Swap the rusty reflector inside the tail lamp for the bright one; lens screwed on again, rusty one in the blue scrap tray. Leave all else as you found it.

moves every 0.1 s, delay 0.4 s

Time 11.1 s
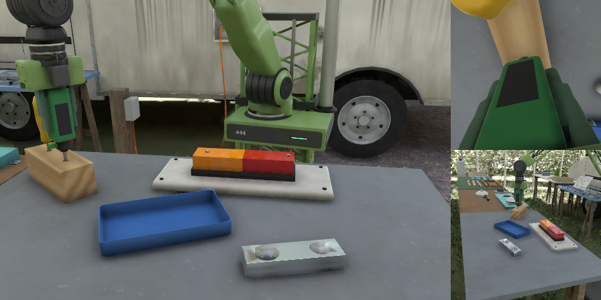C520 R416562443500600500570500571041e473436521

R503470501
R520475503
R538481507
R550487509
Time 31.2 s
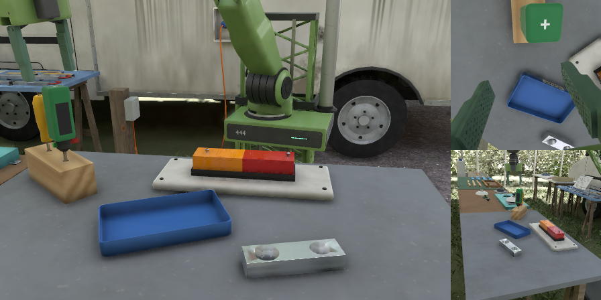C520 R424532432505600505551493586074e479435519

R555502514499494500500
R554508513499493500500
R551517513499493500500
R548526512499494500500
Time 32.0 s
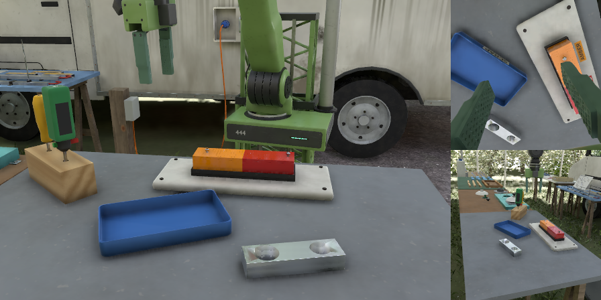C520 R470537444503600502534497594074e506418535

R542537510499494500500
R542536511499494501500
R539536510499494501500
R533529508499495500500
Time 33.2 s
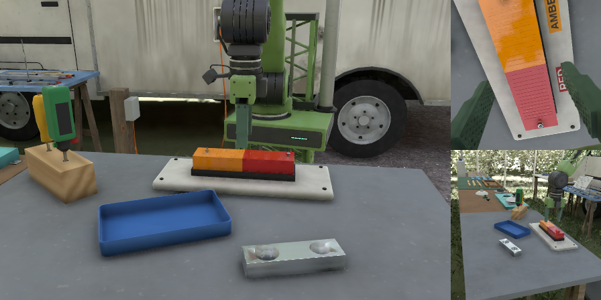C520 R510572454500600499514501599074e523419527

R499500499
hold
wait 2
R500511500
R500522500
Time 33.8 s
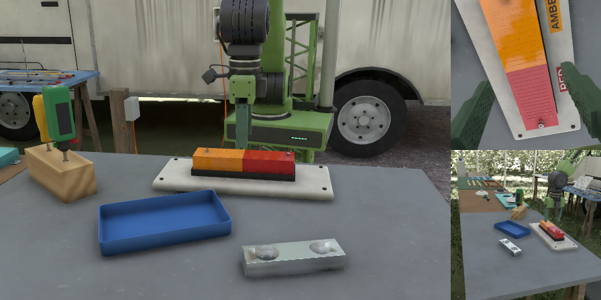C520 R509572454500600500514500599074e523420527

R500529500
R500527501
R500520500
R500511499
hold
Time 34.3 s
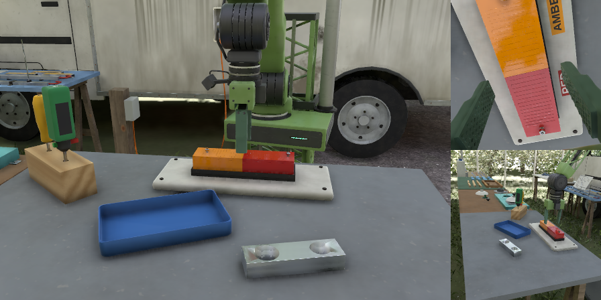C520 R509577454500600500514500599074e522421523

hold
R500500500500500500460
R500500500500500500460
R500500500500500500460
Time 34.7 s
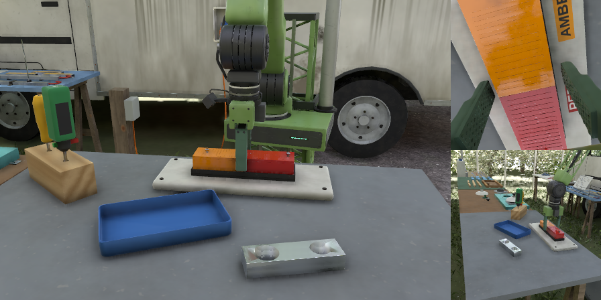C520 R509585454500600500514500599074e521425517

R500500500500500500460
R500500500500500500490
R500500500500500500490
R500500500500500500490
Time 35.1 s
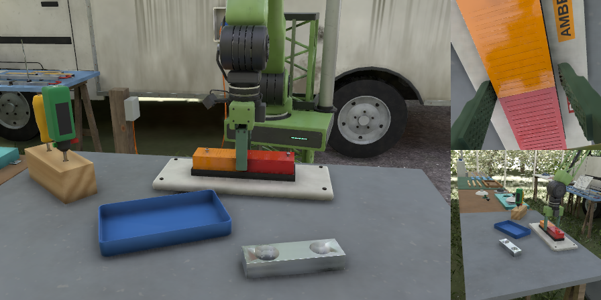C520 R509585454500600500514500599062e521425517

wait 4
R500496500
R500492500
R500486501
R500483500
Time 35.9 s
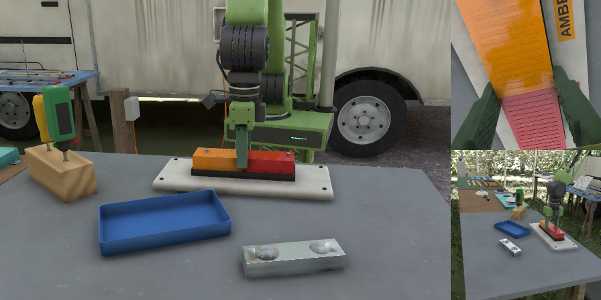C520 R509585454500600500514500599053e521425517

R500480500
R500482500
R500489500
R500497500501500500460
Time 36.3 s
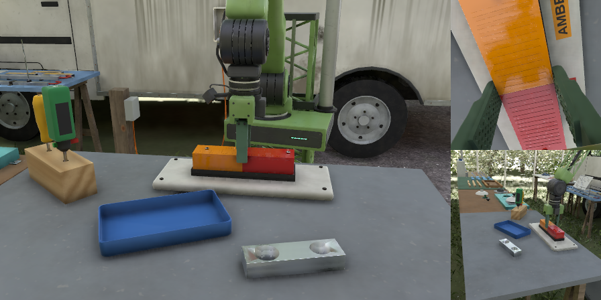C520 R509581454500600500514500599054e521424519

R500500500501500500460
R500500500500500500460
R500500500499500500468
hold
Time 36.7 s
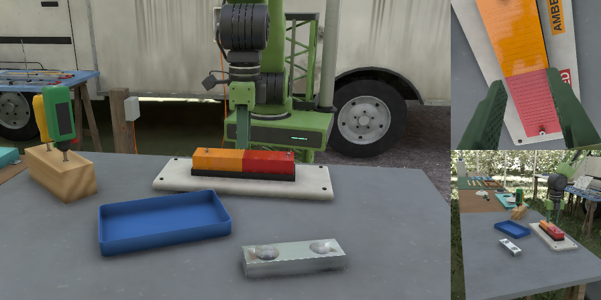C520 R509575454500600500514500599044e522421525

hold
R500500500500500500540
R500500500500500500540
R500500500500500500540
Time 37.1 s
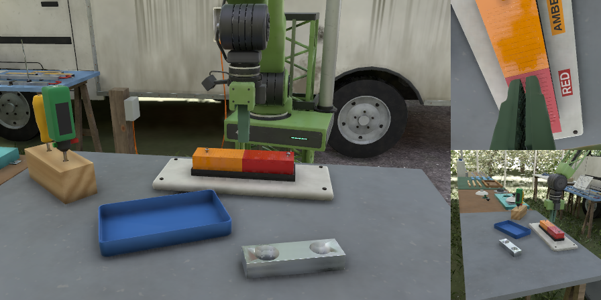C520 R509575454500600500514500599000e522421524

R500500500500500500540
R500500500500500500540
R500500500500500500532
hold
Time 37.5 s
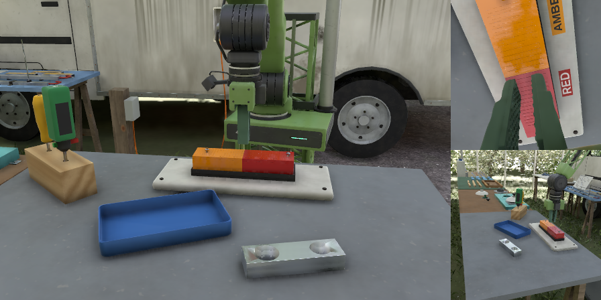C520 R509575454500600500514501599021e522421524

hold
hold
hold
R500509501
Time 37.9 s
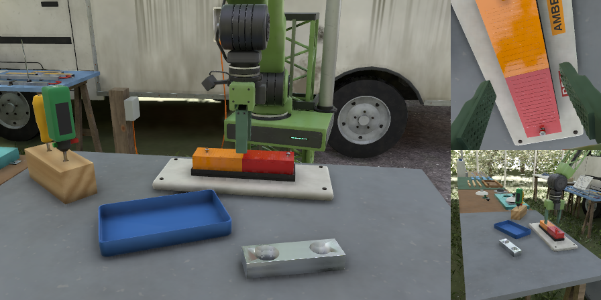C520 R509575454500600499514501599074e522421524

R500517501
R500521500
R500519500
R500514500
R500508500
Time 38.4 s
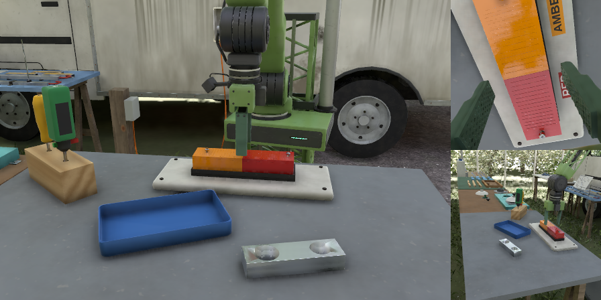C520 R509578454500600500514500599074e522421524

R501503500
hold
hold
R500500500501500500460
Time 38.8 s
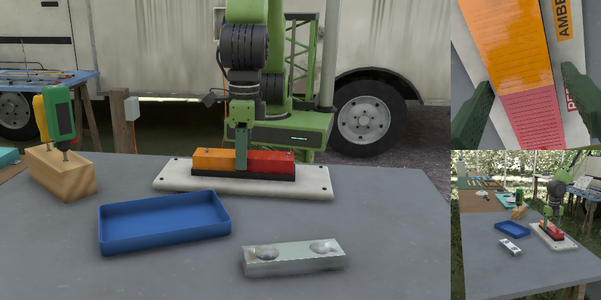C520 R509585454500600500514500599074e521425518

R500500500501500500460
R500500500500500500460
R500500500500500500460
R500500500500500500460
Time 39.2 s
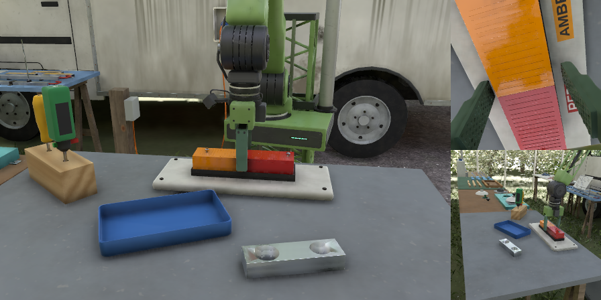C520 R510585454500600499514501599074e521425517

R500500500500500500490
R500500500500500500490
R500500500500499500490
hold
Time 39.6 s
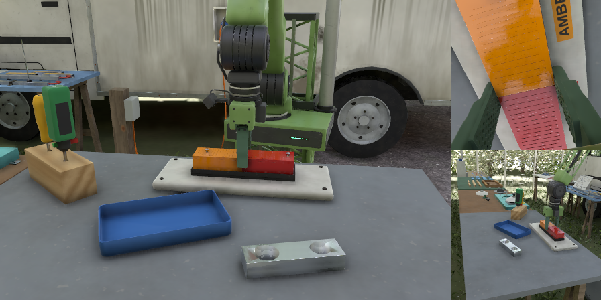C520 R510585454500600500515500599053e521425517

hold
R500500500500500500500
hold
hold
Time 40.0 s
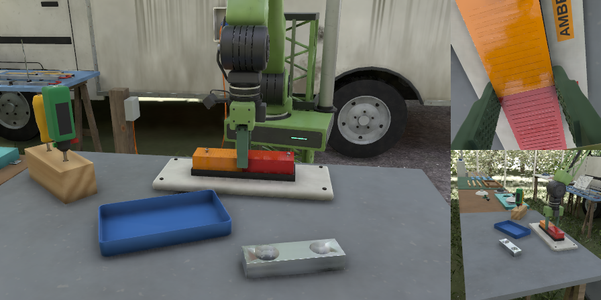C520 R510585454500600500514500599053e521425517

R500498500
R500496500
R500495500
R500495500
R500495500
R500493500
R500491500
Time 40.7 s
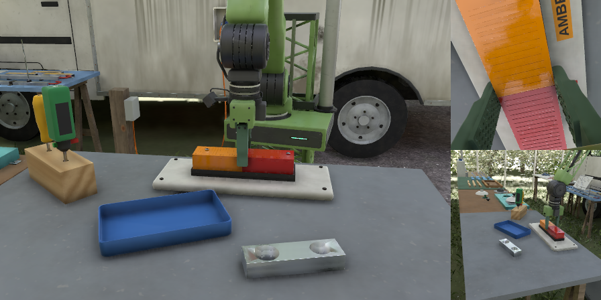C520 R510584454500600500514500599053e521425518

R500489500
hold
R500497500
hold
hold
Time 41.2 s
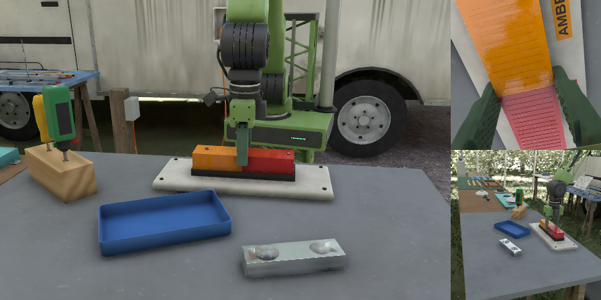C520 R510583454499600500515500599054e521425518

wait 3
R500499500500500498500
R500500499499500496500
R501500499499500495500
R501500500499500495500
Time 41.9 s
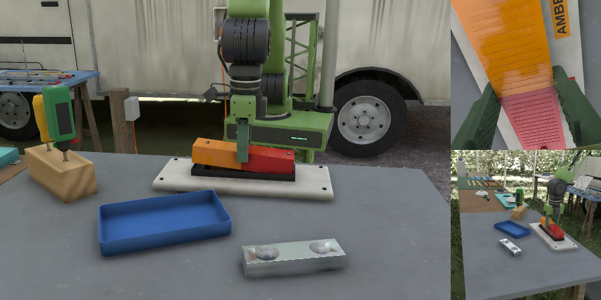C520 R510582454499600500514500599053e522424519

hold
R500499500500500497500
hold
R501498500
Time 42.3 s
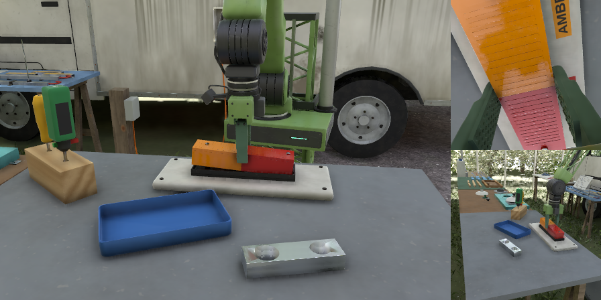C520 R510582454503600500514500599053e520424519

R501497500
hold
hold
hold
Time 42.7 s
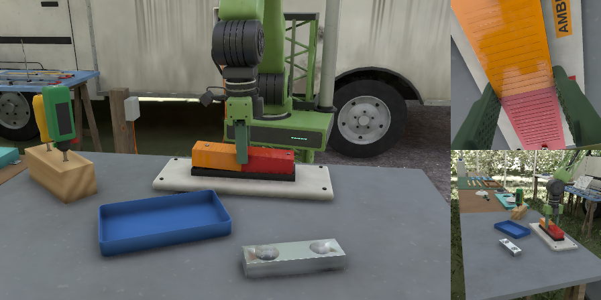C520 R510583454505600500514500599053e519424519

R500500501
R500501501500501499500
R500502501500501499500
R500503500
R500503500500500499500
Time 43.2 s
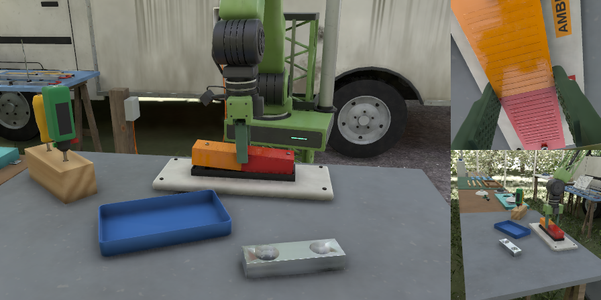C520 R510582454505600500514500599053e520424519

R500502500
R500502500500500499500
hold
hold
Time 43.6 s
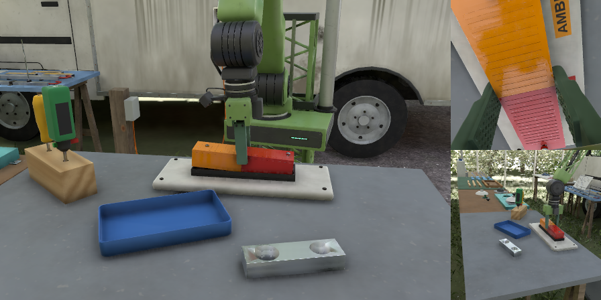C520 R510583454506600499515500599053e519425519

hold
hold
hold
R500501500500500500521
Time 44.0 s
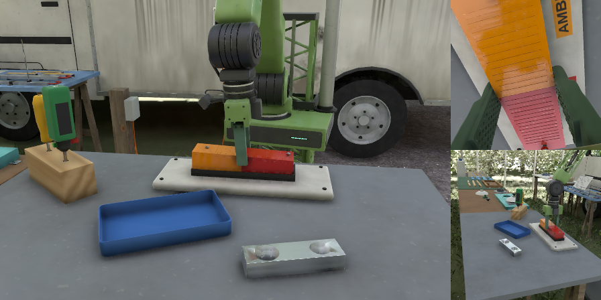C520 R510584454508600499515500599053e518425518

hold
hold
hold
hold
hold
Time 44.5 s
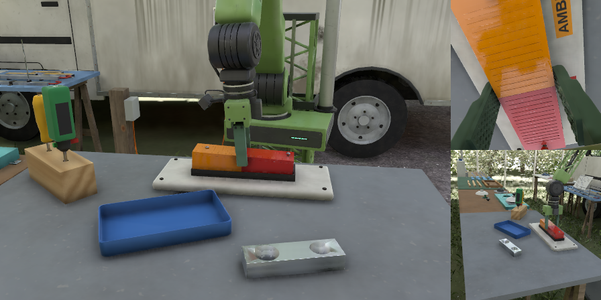C520 R510584454508600499515500599062e518425518

R506500499500500502500
R517501498500500503500
R529501496501500505500
R535501494501500507500
R536501494501500507500
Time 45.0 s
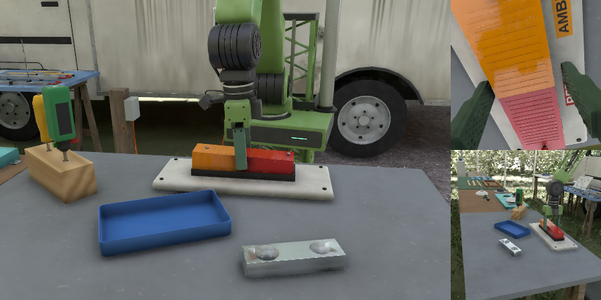C520 R510584454508600499515500599074e518425518

R531501495501500505500
R521501497500500503500
hold
R502500500
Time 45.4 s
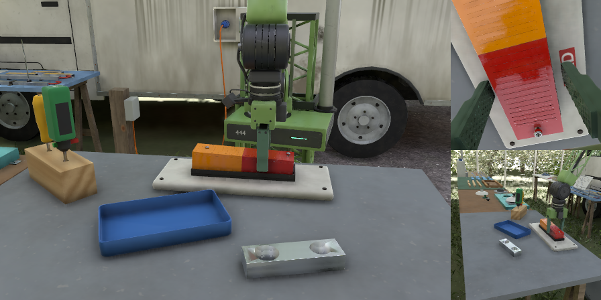C520 R523584452499600500515500599074e527425517

hold
hold
R499500500500500500460
R499500500500500500460
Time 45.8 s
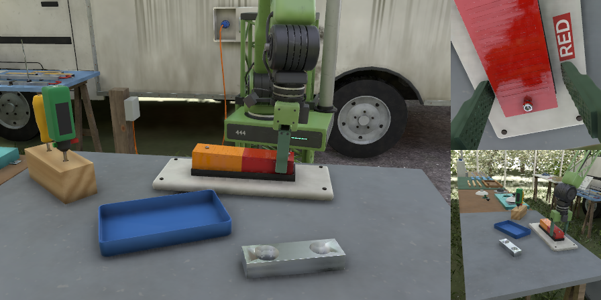C520 R530585451495600500515500599074e534426515

R500500500500500500460
R500500500500500500460
R500500500500500500490
R500500500500500500490
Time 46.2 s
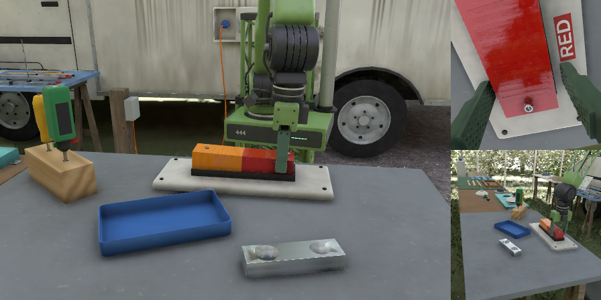C520 R530585451496600500515500599072e534426515

R500499500500500500490
R500497500
R500495500
R500495500
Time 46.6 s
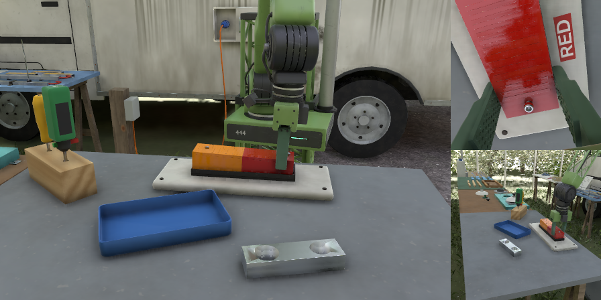C520 R530585451496600500515500599053e534426515

R500496500
R500495500500499500500
R500494500
R500493500500500500500
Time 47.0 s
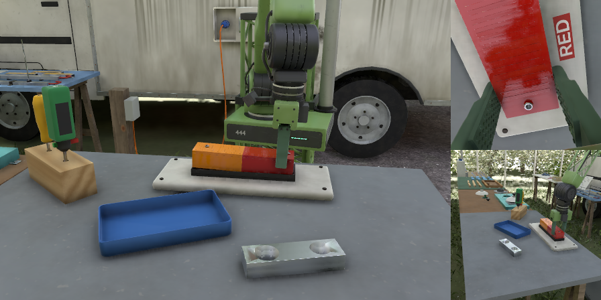C520 R530584451496600500515500599053e534425516

hold
hold
R500496500
R500500500
R500501500
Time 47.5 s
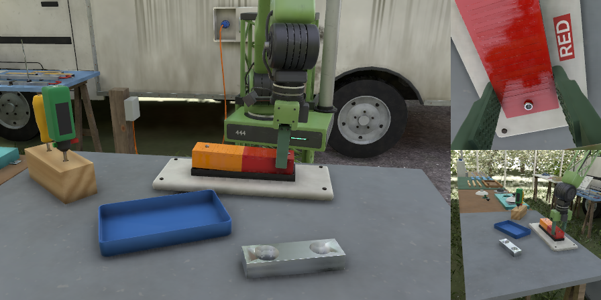C520 R530584451495600501514500599053e534425516

R500503500500501500500
hold
hold
hold
hold
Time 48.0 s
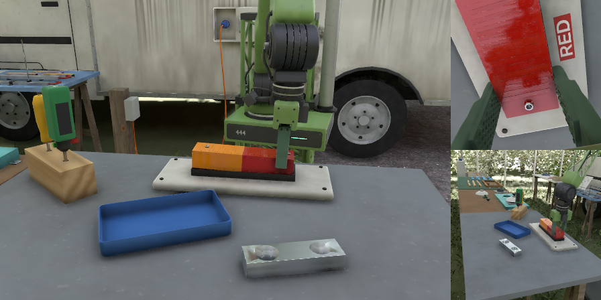C520 R530584451496600501515500599053e534425516

R500500500500500500518
hold
hold
hold
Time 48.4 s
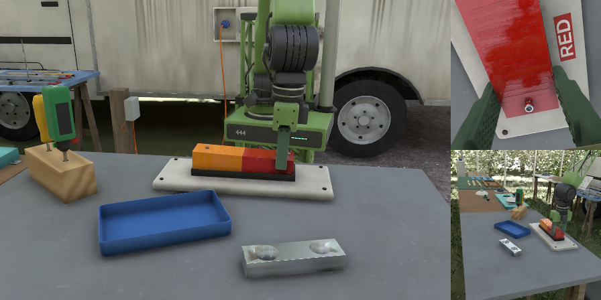C520 R530585451496600501515500599053e534426515

R501498500
R503490499500500499500
R506482499500500498500
R508481499500499497500
